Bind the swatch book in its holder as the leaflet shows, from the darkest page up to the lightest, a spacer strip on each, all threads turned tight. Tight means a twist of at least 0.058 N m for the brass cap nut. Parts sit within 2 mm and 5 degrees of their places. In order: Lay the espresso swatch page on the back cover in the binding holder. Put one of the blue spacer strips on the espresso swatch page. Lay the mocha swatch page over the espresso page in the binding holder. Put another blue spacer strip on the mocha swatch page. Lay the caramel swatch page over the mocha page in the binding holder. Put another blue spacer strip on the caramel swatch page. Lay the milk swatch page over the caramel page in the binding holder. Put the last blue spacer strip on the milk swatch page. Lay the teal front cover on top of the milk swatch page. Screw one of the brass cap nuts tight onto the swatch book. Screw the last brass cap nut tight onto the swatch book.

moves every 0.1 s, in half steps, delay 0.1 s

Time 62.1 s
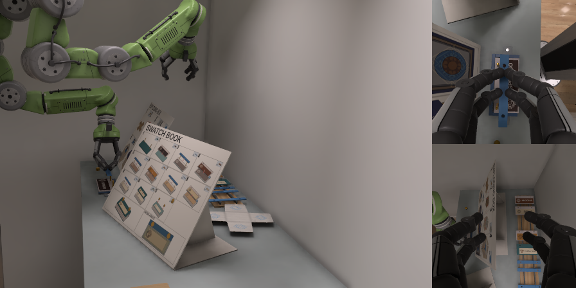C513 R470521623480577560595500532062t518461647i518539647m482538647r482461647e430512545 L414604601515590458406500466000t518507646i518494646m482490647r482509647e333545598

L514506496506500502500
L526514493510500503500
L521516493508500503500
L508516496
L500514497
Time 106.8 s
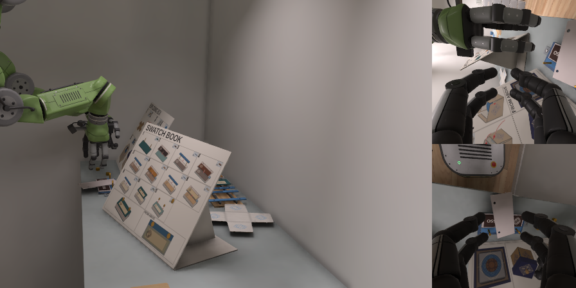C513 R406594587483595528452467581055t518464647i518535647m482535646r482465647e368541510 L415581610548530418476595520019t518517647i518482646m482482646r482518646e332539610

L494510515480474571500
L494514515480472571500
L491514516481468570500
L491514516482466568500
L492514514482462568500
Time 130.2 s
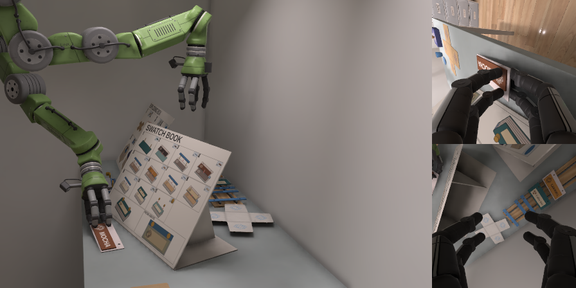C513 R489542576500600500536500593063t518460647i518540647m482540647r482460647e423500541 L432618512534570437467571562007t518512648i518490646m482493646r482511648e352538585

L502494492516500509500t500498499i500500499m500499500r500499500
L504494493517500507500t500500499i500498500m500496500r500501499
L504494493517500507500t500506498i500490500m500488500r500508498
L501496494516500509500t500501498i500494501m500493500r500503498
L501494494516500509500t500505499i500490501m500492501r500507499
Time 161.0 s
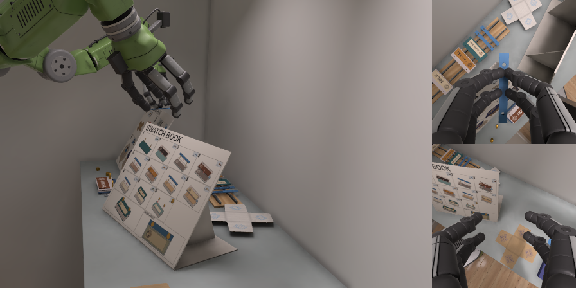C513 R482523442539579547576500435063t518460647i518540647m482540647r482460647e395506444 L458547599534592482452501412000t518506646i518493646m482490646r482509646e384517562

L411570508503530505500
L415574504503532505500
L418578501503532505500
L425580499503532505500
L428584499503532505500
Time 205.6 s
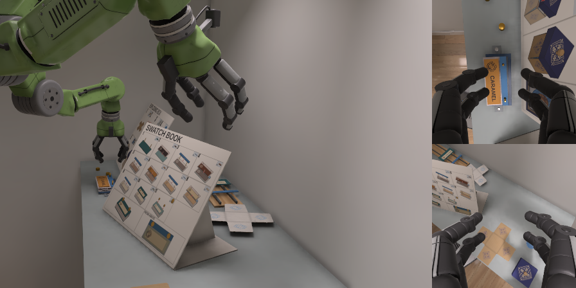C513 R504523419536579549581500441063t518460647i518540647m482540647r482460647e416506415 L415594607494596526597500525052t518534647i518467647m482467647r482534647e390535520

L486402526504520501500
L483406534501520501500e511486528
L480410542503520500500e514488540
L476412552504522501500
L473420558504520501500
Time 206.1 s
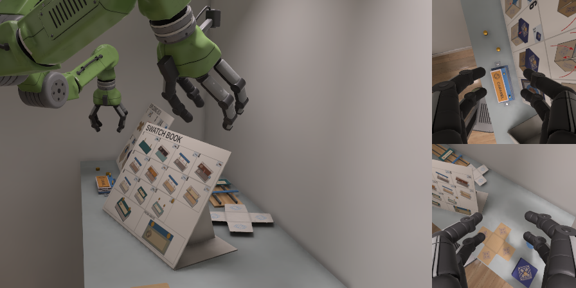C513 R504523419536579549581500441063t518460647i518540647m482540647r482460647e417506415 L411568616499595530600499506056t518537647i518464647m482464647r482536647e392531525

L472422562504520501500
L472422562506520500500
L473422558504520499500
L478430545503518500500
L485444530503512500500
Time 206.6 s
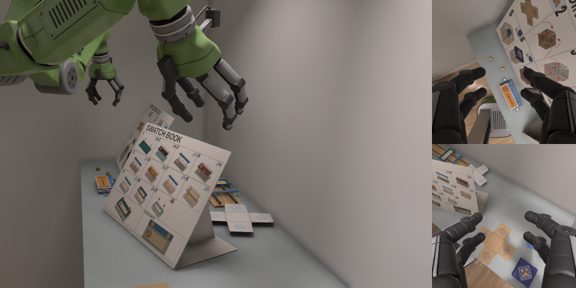C513 R504523419536579549581500441063t518460647i518540647m482540647r482460647e416506415 L405547632505594533599500487056t518537647i518464647m482464647r482536647e394523541

L492468514503506500500
L494488503
hold
hold
L499500499
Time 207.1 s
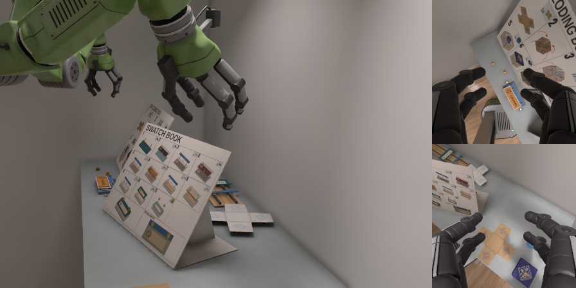C513 R504523419536579549581500441063t518460647i518540647m482540647r482460647e416506415 L404542635506594534598500482056t518537647i518464647m482464647r482536647e394519546

hold
hold
L499500499
L499500499
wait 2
B503502499
B511507496
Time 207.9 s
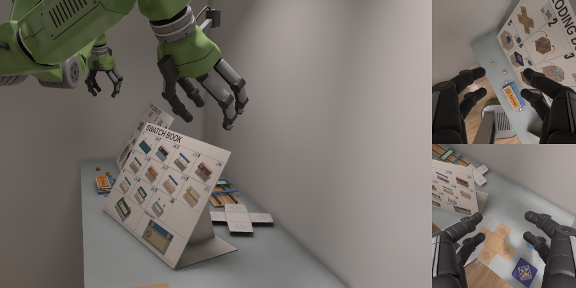C513 R504523419536579549581500441063t518460647i518540647m482540647r482460647e417506415 L404542635506594534598500483056t518537647i518464647m482464647r482536647e394520546

B523514491
B535521486
B544526483
B551530481
B553531480
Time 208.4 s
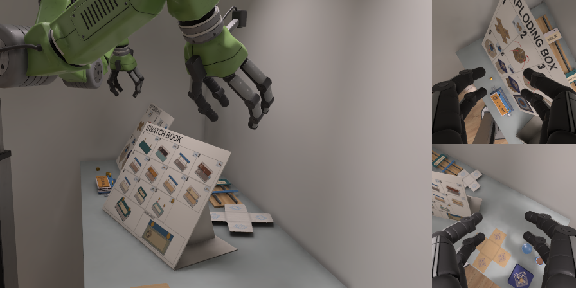C513 R517523422538579548578500437063t518460647i518540647m482540647r482460647e429506420 L427542641508594534598500478056t518537647i518464647m482464647r482536647e411520553

B551531480
B546527482
B538523485
B528517489
B517510493
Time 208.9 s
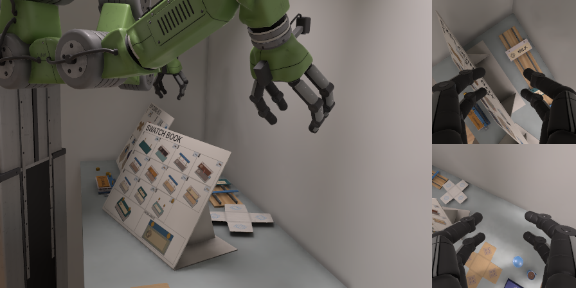C513 R541524426541579545574500432063t518460647i518540647m482540647r482460647e451506430 L465542651509594533596501472056t518537647i518464647m482464647r482536647e443520562

hold
hold
hold
hold
hold
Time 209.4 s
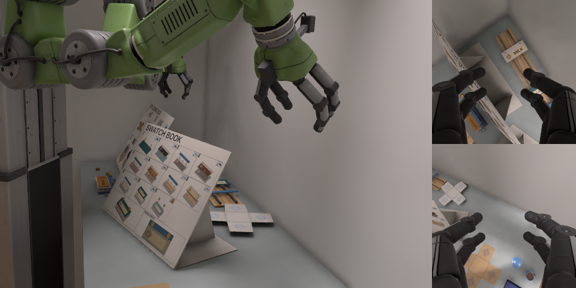C513 R541523425542579545573500432063t518460647i518540647m482540647r482460647e455506431 L467541651510594533596500471056t518537647i518464647m482464647r482536647e448520564

hold
hold
hold
hold
hold
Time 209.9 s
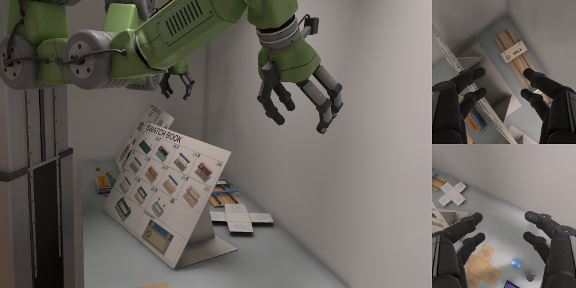C513 R543523425541579545573500432063t518460647i518540647m482540647r482460647e455506431 L469542651510594533596500471056t518537647i518464647m482464647r482536647e448520564

L507520508500510500500
R498500499 L523544523499520502500
L536560536496528502500
L541568545496534502500
L545568550497538500500
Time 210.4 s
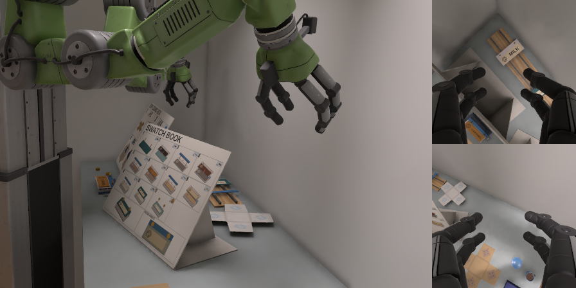C513 R542523425542579545573500432063t518460647i518540647m482540647r482460647e455506431 L475552656514595529590500456056t518537647i518464647m482464647r482536647e450522568

L545566553499538502500
L543568549499538502500
L541572545499538502500
L536578538500538500500
L528584532500538500500
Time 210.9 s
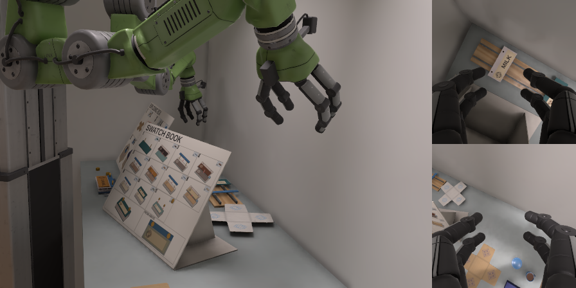C513 R542523425542579545573500432063t518460647i518540647m482540647r482460647e455506431 L488574670521596519567500425056t518537647i518464647m482464647r482536647e455525585

L519590525499538502500
L514590518500538503500
L509594512500538503500
L505592507500536503500
L500580503502528501500
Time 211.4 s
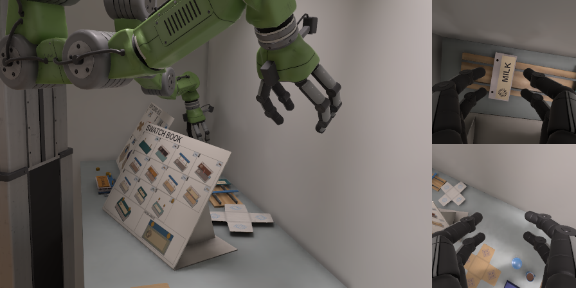C513 R543523425542579545573500432063t518460647i518540647m482540647r482460647e455506431 L492596675523597509540499408056t518537647i518464647m482464647r482536647e457526594

L497562500502518501500
L496536499
hold
L497498498501500498500
hold
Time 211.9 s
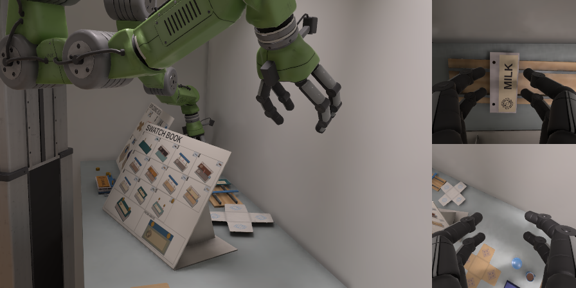C513 R543523425541579545573500432063t518460647i518540647m482540647r482460647e455506431 L492608675523597507529500404056t518537647i518464647m482464647r482536647e458526599

hold
hold
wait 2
L498496499
hold
hold
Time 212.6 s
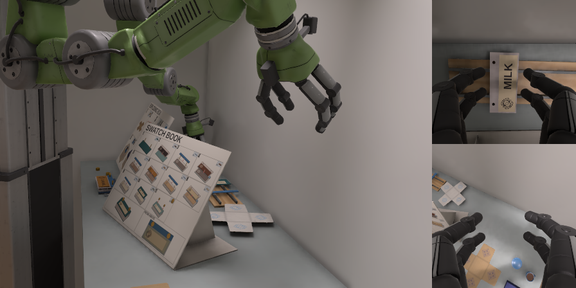C513 R543523425542579545573500432063t518460647i518540647m482540647r482460647e455506431 L492608675524597507529500404056t518537647i518464647m482464647r482536647e458527598

hold
L498516499
L497532500
L497532498
L498522499
L497512498
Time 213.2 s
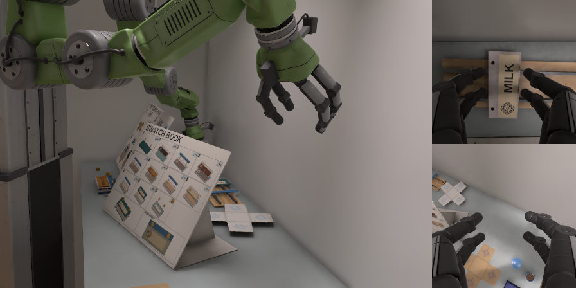C513 R543523425542579545573500432063t518460647i518540647m482540647r482460647e455506431 L492613675524597507529500404056t518537647i518464647m482464647r482536647e459526600

hold
hold
hold
Lt500497500i500503500m500503500r500497500
Lt500494500i500505500m500505500r500492500
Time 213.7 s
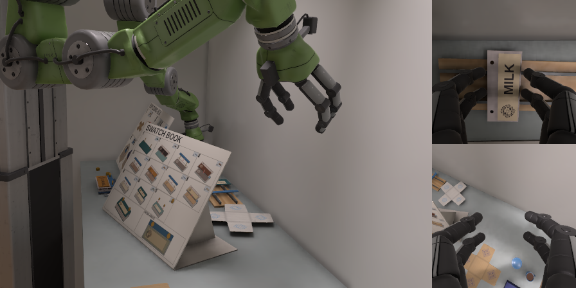C513 R543523425542579545573500432063t518460647i518540647m482540647r482460647e455506431 L492614675524597507529500404056t518536647i518464647m482464647r482536647e459526600

Li500505500m500505500r500495500
Lt500494500i500505500m500506500r500495500
Lt500494500i500505500m500506500r500499500
Li500505500m500506500
Lt500497499i500504499m500504499r500495499
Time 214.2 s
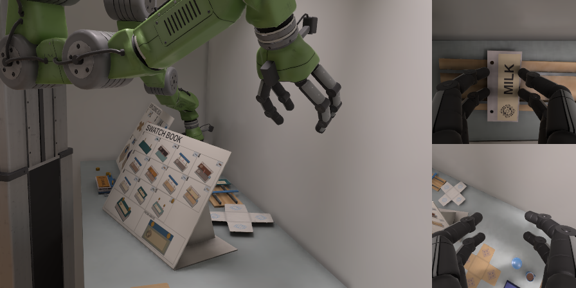C513 R543523425542579545573500432063t518460647i518540647m482540647r482460647e455506431 L492614675524597507529500404040t518527647i518471647m482470647r482532647e459526600

Lt500496498i500507498m500508498r500490498
Lt500500499i500501500m500503500r500494500
Lt500501501m500504500r500494500
Lt500502501m500505499
Lr500493499
Lm500506499
Lm500507499r500492499
L498498499m500508499
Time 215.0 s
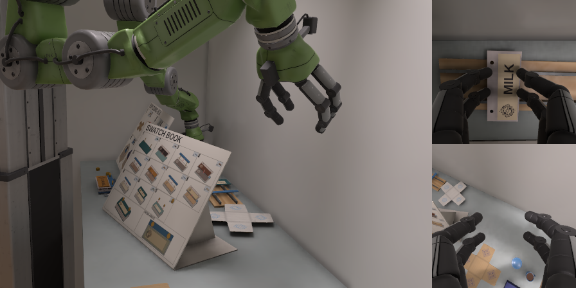C513 R543523425542579545573500432063t518460647i518540647m482540647r482460647e455506431 L492614675524597507529500404035t518526647i518474646m482470647r482529647e459526601

L498494499r500491499
L497492500m500509498
L497490500m500510498r500491498
L498490499m500511497r500490498
L498488499
L498486499m500512497r500489497
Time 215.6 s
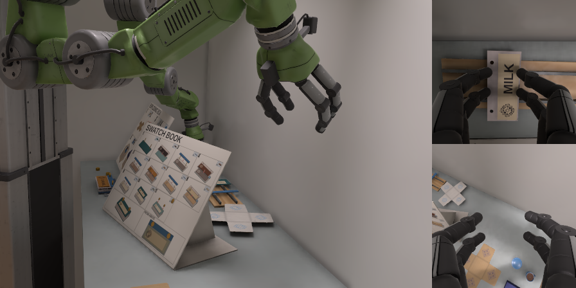C513 R543523425542579545573500432063t518460647i518540647m482540647r482460647e455506431 L492613675524597507529500404036t518526647i518474646m482470648r482529648e459526600

L497482498m500512497
L497476498m500513496r500488496
L498464499501500498500e494506488
L498434496502502494500m500514496r500487496e490510480
L496406492501502493500m500514496r500486496
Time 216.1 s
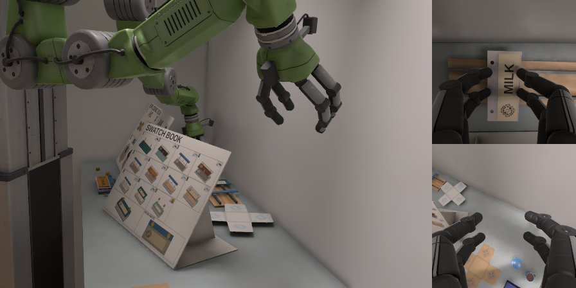C513 R543523425542579545573500432063t518460647i518540647m482540647r482460647e455506431 L492607675524597508529500404036t518526647i518474646m482471647r482529647e458527598

L497390488502502491500m500515496r500485496
L498388480502500491500
L497392475501500493500m500516496r500484496
L496394469501502493500m500517495r500484495
L497396462501502493500r500483495
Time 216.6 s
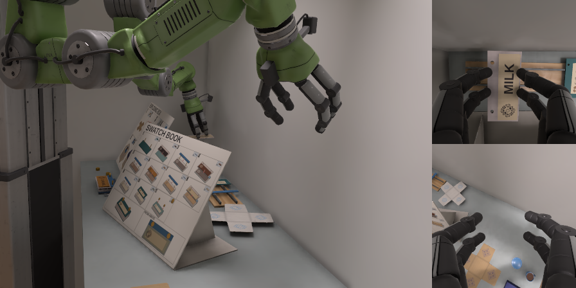C513 R542523425542579545573500432063t518460647i518540647m482540647r482460647e455506431 L492580671531595510529501404036t518526647i518474647m482471647r482529647e455526590

L497400452501502493500m500518495r500482495
L495402445501502493500
L494402442499502492500m500519494r500481494
L496402441499502492500
L496406446499502492500m500520494r500480494
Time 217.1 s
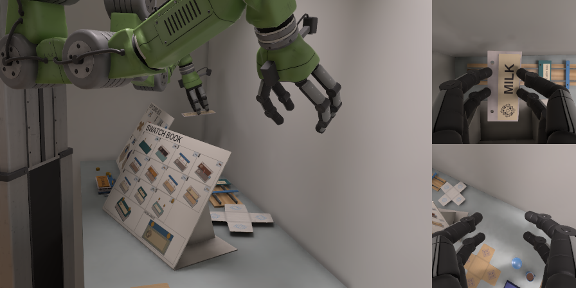C513 R543523425542579545573500432063t518460647i518540647m482540647r482460647e455506431 L492553659537592512528501404036t518526647i518474647m482471647r482529647e452521580

L498418458501502493500r500479494
L498434470499502494500m500521494r500479493e497478490
L498462483r500478493
Lm500522493
Lm500523493r500477493
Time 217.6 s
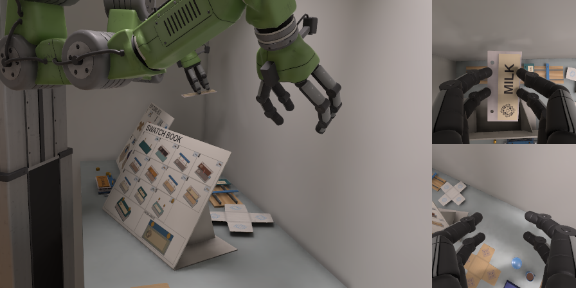C513 R543524425542579545573500432063t518460647i518540647m482540647r482460647e455506431 L491534649542590512527501404036t518526647i518474647m482471647r482529647e451514575

hold
Lm500524492r500476492
hold
Lm500525492r500475492
Lr500474491 B496497501
Lm500526491 B486490505
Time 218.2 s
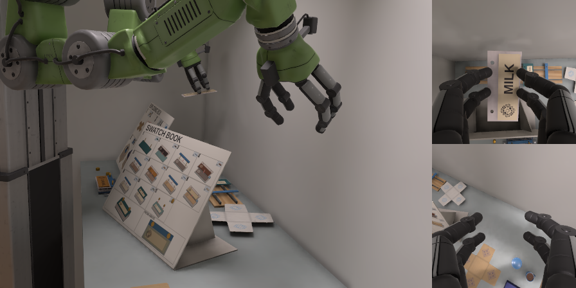C513 R543523425542579545573500432063t518460647i518540647m482540647r482460647e455506431 L492535649542590511526500404036t518526647i518474647m482471647r482529647e451514575

Lr500473491 B475482509
Lm500527491 B465475512
Lr500472490 B457469513
Lm500528490 B452465515
Lr500471490 B450463517
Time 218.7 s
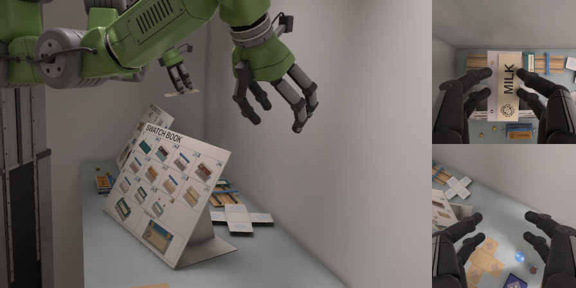C513 R529523422540579546575500434063t518460647i518540647m482540647r482460647e441506425 L471535644541590513529500404036t518526647i518474647m482471647r482529647e432514568

Lm500529490r500471489 B451464517
Lr500470489 B455467515
Lm500530489 B461472513
Lr500469489 B469478510
Lm500531488r500469488 B479485507
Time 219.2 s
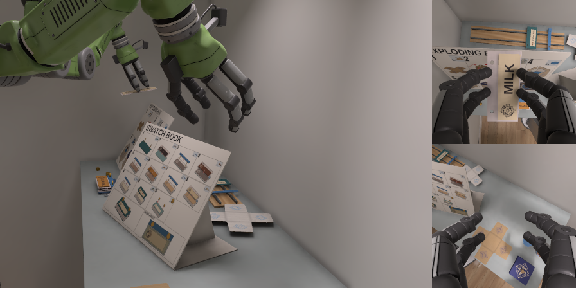C513 R505523414538579548579500439063t518460647i518540647m482540647r482460647e418506412 L433534632541590515535500406036t518526647i518474647m482471647r482529647e400514556

Lr500468488 B490493503
Lm500532488
Lr500467487
Lm500533487
Lr500466487
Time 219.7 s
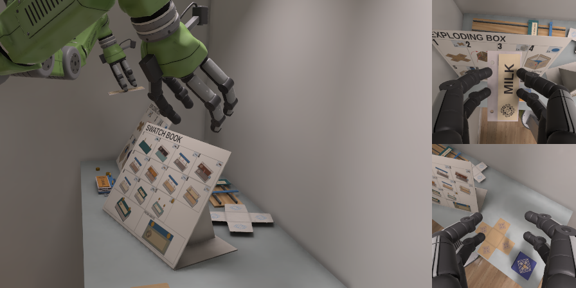C513 R500523413537579549580500440063t518460647i518540647m482540647r482460647e413506410 L426534630541590516536500407036t518526647i518474647m482471647r482529647e394514553

Lm500534486r500466486
Lr500465486
Lm500535486
Lr500464485
Lm500536485
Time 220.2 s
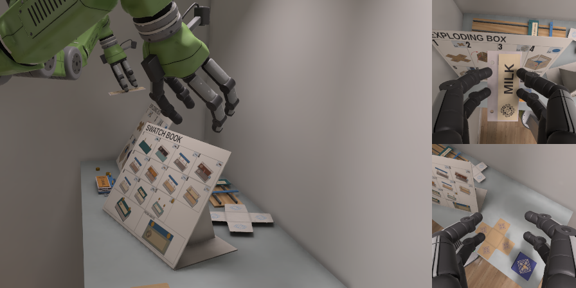C513 R500523413537579549580500440063t518460647i518540647m482540647r482460647e413506410 L426534630541590516536500407036t518526647i518474647m482471647r482529647e394514553

hold
Lm500537484r500463484
L496498499
Lm500538484r500462484
Lr500462483
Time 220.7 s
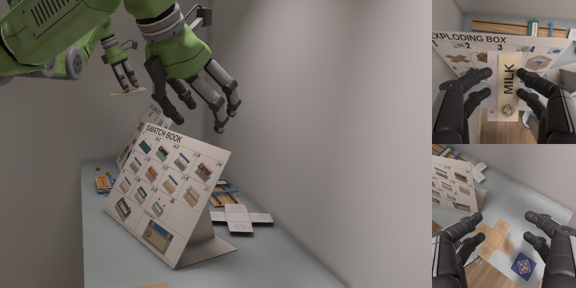C513 R501524413537579549580500440063t518460647i518540647m482540647r482460647e413506410 L427535630541590516536500407036t518526647i518474647m482471647r482529647e394514553

Lm500539483r500461483
hold
hold
hold
hold
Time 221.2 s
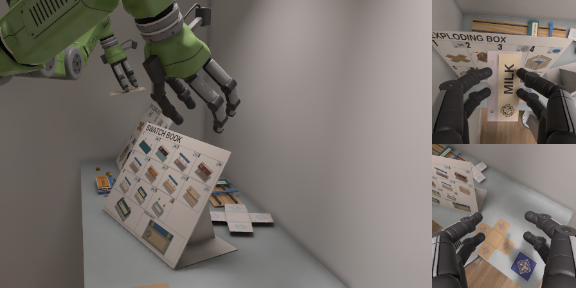C513 R500523413537579549580500440063t518460647i518540647m482540647r482460647e413506410 L427535630541590516536500407036t518526647i518474647m482471647r482529647e394514553

L496500496
L494514486499508501500
L494530475499516504500
L504546462499524507500
L515554450497532509500
